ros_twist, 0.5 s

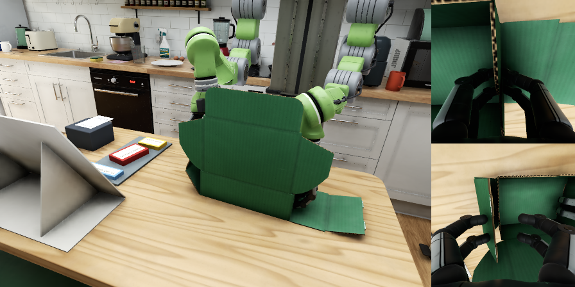R 536 -120 987, 0 15 -99, -2 99 15, 46, tips 18 -31 130, 18 31 130, -18 31 131, -18 -31 130. L 538 122 876, 4 0 -100, 4 100 0, 0, tips 18 1 143, 18 -13 144, -18 -8 144, -18 6 143. Base. Camera 1143 163 1309, -82 -37 -44, -43 90 3

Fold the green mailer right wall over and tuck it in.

right_twist: {linear: {x: 0.005, y: -0.224, z: -0.007}, angular: {x: 0.18, y: 0.01, z: 0.00}}
right_gripper: {position: 0.046}
right_thumb: {thumb_x: 0.000, thumb_y: 0.000, thumb_z: 0.000}
right_index: {index_x: 0.000, index_y: 0.000, index_z: 0.000}
right_middle: {middle_x: 0.000, middle_y: 0.000, middle_z: 0.000}
right_ring: {ring_x: 0.000, ring_y: 0.000, ring_z: 0.000}
left_twist: {linear: {x: 0.000, y: 0.000, z: 0.000}, angular: {x: 0.00, y: 0.00, z: 0.00}}
left_gripper: {position: 0.000}
left_thumb: {thumb_x: 0.000, thumb_y: 0.000, thumb_z: 0.000}
left_index: {index_x: 0.000, index_y: 0.000, index_z: 0.000}
left_middle: {middle_x: 0.000, middle_y: 0.000, middle_z: 0.000}
left_ring: {ring_x: 0.000, ring_y: 0.000, ring_z: 0.000}
cmd_vel: {linear: {x: 0.000, y: 0.000}, angular: {z: 0.000}}
